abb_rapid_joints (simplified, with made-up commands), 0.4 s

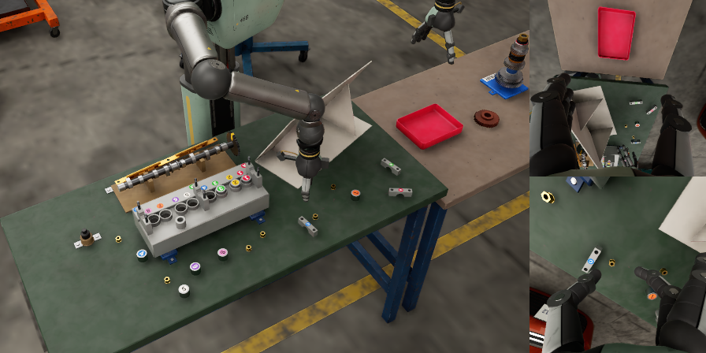R joints 93 34 -116 92 -65 1 26, 553 -206 102, 3 1 -100, -53 85 -1, 49, tips 0 -34 145, 23 103 129, 0 33 147, -23 103 129. L joints 133 45 -140 90 -73 28 -67, 563 390 321, 1 0 -100, 97 -24 1, 126, tips 0 76 145, 23 -74 147, 0 -74 147, -23 -74 147. Torso joints 853. Base. Camera 1329 -1194 1438, -49 50 -72, 72 70 0
T_ROB_R: MoveAbsJ [93.5,34.0,-115.7,92.4,-65.0,0.7,26.2], v10, fine, tool0;
T_ROB_R: g_MoveTo 48.9;
T_ROB_R: Set_thumb [0.0,-34.1,145.3];
T_ROB_R: Set_index [23.0,102.6,129.1];
T_ROB_R: Set_middle [0.0,32.5,146.8];
T_ROB_R: Set_ring [-23.0,102.5,129.1];
T_ROB_L: MoveAbsJ [132.6,45.1,-139.7,90.1,-72.5,28.3,-67.3], v10, fine, tool0;
T_ROB_L: g_MoveTo 126.1;
T_ROB_L: Set_thumb [0.0,75.7,144.9];
T_ROB_L: Set_index [23.0,-74.0,146.6];
T_ROB_L: Set_middle [0.0,-74.0,146.6];
T_ROB_L: Set_ring [-23.0,-74.0,146.6];
Set_torso [853.0];
Set_base [0.0,0.0,0.0];

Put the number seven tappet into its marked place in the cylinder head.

T_ROB_R: MoveAbsJ [95.0,22.1,-121.5,83.3,-59.4,7.3,-14.9], v200, fine, tool0;
T_ROB_R: g_MoveTo 49.3;
T_ROB_R: Set_thumb [0.0,-33.8,145.3];
T_ROB_R: Set_index [23.0,102.9,129.6];
T_ROB_R: Set_middle [0.0,32.0,146.6];
T_ROB_R: Set_ring [-23.0,102.1,129.6];
T_ROB_L: MoveAbsJ [132.5,45.1,-139.7,90.1,-72.4,28.2,-67.2], v10, fine, tool0;
Set_torso [854.4];
Set_base [-0.1,0.1,0.0];
